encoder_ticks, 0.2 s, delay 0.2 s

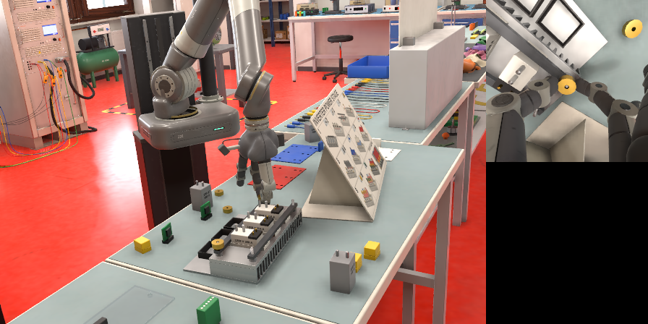R joints -45 33 -46 117 21 51 154, 529 59 81, 0 0 -100, -99 16 0, 20, tips 0 -23 175, 30 108 170, 0 20 177, -30 108 169. Torso joints 724. Base. Camera 1642 -448 606, -87 36 -34, 41 91 -8
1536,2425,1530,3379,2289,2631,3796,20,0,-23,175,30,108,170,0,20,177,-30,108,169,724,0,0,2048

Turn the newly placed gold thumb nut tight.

1601,2396,1613,3376,2225,2606,3542,28,0,-28,175,30,113,167,0,24,178,-30,114,165,724,0,0,2048
